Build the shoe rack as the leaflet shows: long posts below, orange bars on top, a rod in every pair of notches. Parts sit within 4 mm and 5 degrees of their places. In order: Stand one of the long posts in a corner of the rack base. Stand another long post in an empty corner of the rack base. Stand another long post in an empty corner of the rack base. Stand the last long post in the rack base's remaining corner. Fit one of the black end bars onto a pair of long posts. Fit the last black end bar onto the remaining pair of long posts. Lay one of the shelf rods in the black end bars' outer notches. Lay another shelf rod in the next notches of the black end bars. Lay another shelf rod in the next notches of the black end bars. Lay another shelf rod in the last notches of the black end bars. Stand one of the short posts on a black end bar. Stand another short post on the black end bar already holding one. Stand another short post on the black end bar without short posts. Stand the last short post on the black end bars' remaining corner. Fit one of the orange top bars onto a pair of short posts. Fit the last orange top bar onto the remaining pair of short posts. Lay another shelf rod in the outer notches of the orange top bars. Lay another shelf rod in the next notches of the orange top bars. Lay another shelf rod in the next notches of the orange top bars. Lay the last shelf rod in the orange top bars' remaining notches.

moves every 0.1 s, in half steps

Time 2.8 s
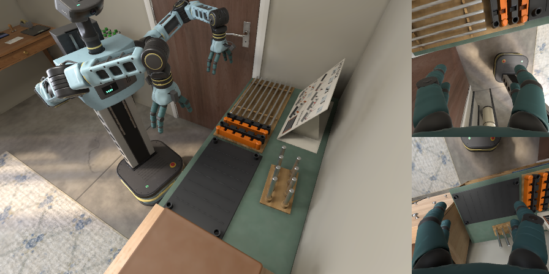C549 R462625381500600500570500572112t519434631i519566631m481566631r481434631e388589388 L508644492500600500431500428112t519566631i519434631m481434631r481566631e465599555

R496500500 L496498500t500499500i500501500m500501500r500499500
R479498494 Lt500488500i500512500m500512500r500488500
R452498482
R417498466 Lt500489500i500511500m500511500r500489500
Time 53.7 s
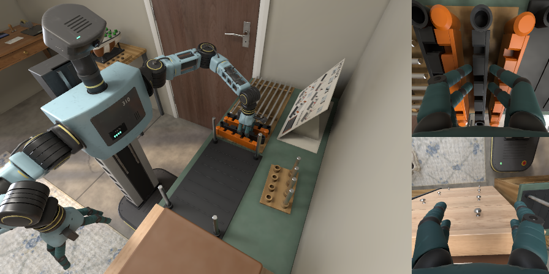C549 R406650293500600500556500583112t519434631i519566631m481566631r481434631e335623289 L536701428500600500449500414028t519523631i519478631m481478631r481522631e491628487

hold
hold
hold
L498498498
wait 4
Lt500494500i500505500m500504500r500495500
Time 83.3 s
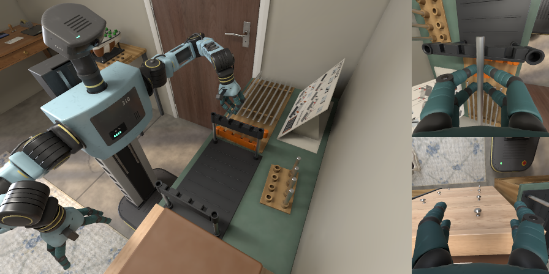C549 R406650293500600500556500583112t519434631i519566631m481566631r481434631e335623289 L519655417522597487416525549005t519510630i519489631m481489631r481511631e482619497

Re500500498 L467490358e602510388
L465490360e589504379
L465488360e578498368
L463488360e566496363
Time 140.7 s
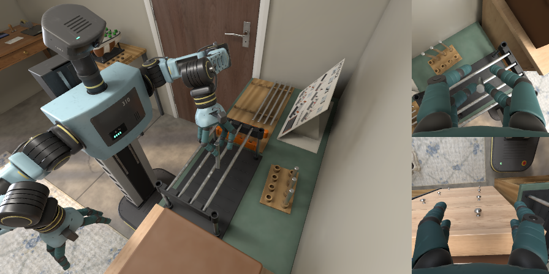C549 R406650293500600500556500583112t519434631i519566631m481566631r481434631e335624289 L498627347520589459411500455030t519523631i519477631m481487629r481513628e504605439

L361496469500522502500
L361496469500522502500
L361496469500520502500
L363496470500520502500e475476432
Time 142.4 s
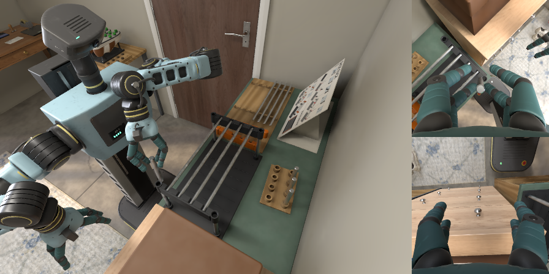C549 R406650293500600500556500583112t519434631i519566631m481566631r481434631e335624289 L452626336510590457403499477030t519523631i519477631m481487629r481513628e495598415

L476506498
L486510499
L494514502
L498518502
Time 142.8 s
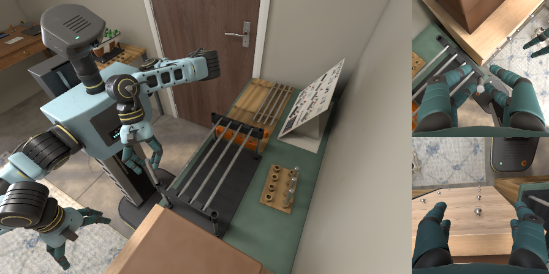C549 R406650293500600500556500583112t519434631i519566631m481566631r481434631e335624289 L448628335510590457403499477030t519523631i519477631m481487629r481513628e494598413

L500520504
L500520504
L498514504
hold
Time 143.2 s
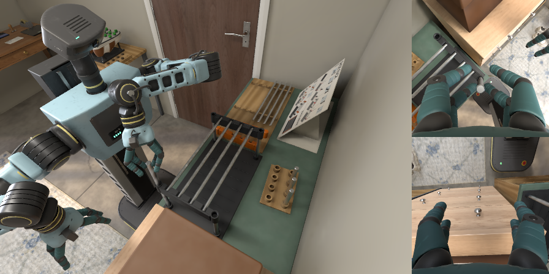C549 R406650293500600500555500583112t519434631i519566631m481566631r481434631e335624289 L449631335510590457403499477030t519523631i519477631m481487629r481513628e494599413

hold
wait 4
L502500504
hold
hold
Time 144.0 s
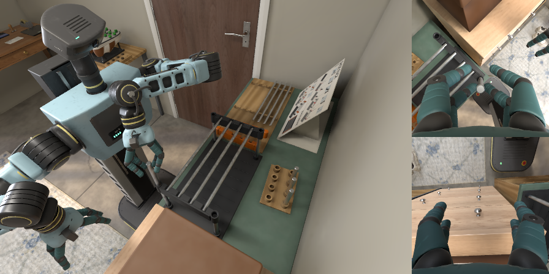C549 R406650293500600500556500583112t519434631i519566631m481566631r481434631e335624289 L449632335510590457403499477030t519523631i519477631m481487629r481513628e495599413

hold
L498498502
hold
L498500502
L498512504
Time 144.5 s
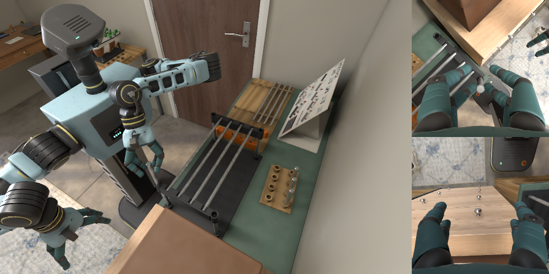C549 R406650293500600500556500583112t519434631i519566631m481566631r481434631e335624289 L449632335510590457403499477030t519523631i519477631m481487629r481513628e494599413

L498522504
L498520504
hold
hold
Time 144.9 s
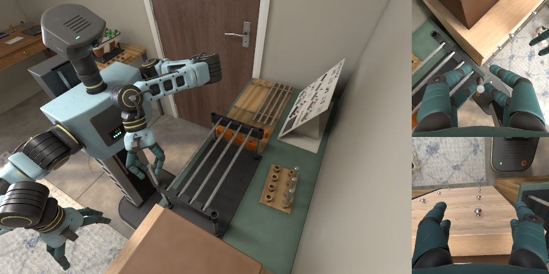C549 R406650293500600500555500583112t519434631i519566631m481566631r481434631e335624289 L448635335510590457403499477030t519523631i519477631m481487629r481513628e495601413

L500500502
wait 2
Lm500509496r500492496
L498494504m500501500r500501500
L500470504t500502500i500498500m500498500r500502500
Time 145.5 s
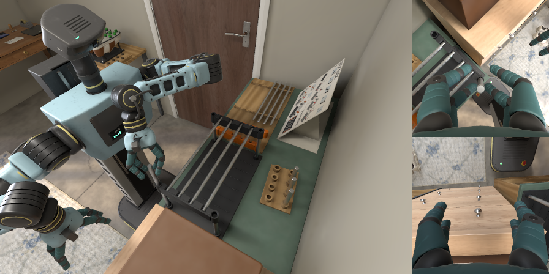C549 R406650293500600500556500583112t519434631i519566631m481566631r481434631e335624289 L449635335510590457403499477030t519523631i519477631m481487629r481515629e495601413

L506442506t500501500m500497500r500502500
L531422510496498500500
L561422515492496499500
L596456521488496495500m500494501r500505501e531502568
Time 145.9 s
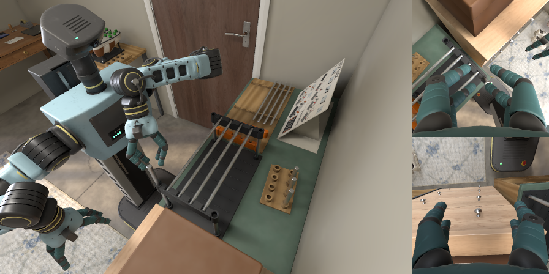C549 R405650293500600500555500583112t519434631i519566631m481566631r481434631e335624289 L455623336510588455403499476032t519524631i519475631m481484629r481517629e495598415

L620496525483496493500t500501500m500493502r500507502
L633528528483496493500m500493502r500507502
L635542530483494493500m500495501
L635546530483494493500r500503501
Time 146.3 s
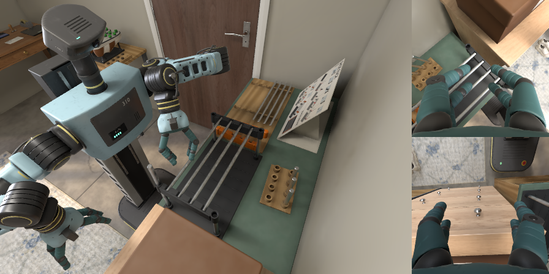C549 R406650293500600500555500583112t519434631i519566631m481566631r481434631e335624289 L477627340514583447404500473033t519525631i519475631m481477631r481523631e503604431

L633548528481494493500m500498500
L635548528481496493500
L635548530481496493500e507554592
L635548530483494493500e501546586
